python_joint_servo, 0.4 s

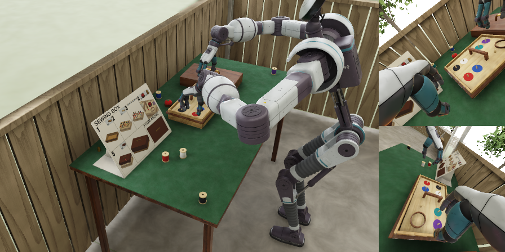R joints 96 48 -75 106 89 -59 -17, 686 -75 167, -2 0 -100, 32 95 0, 58, tips 21 19 153, 30 97 155, 5 97 155. L joints 93 80 -78 130 55 -56 46, 595 315 165, 0 0 -100, -97 23 0, 58, tips 21 -19 153, 30 -97 155, 6 -97 155. Torso joints 451. Base. Camera -83 1699 1158, 37 -73 -58, -89 -45 1
right.servo_j([1.683, 0.830, -1.304, 1.857, 1.548, -1.025, -0.300])
right.gripper.move(0.058)
right.move_thumb(0.021, 0.019, 0.153)
right.move_index(0.030, 0.097, 0.155)
right.move_middle(0.005, 0.097, 0.155)
left.servo_j([1.627, 1.400, -1.358, 2.274, 0.956, -0.978, 0.799])
left.gripper.move(0.058)
left.move_thumb(0.021, -0.019, 0.153)
left.move_index(0.030, -0.097, 0.155)
left.move_middle(0.006, -0.097, 0.155)
torso.move(0.451)
base.move(0.000, 0.000, 0.000)

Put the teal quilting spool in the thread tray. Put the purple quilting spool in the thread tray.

right.servo_j([1.664, 1.014, -1.296, 1.985, 1.474, -0.978, -0.141])
right.move_index(0.030, 0.098, 0.155)
right.move_middle(0.005, 0.097, 0.154)
left.servo_j([1.634, 1.258, -1.334, 2.265, 0.844, -1.161, 1.034])
left.gripper.move(0.059)
left.move_thumb(0.022, -0.018, 0.153)
left.move_index(0.030, -0.096, 0.155)
torso.move(0.449)
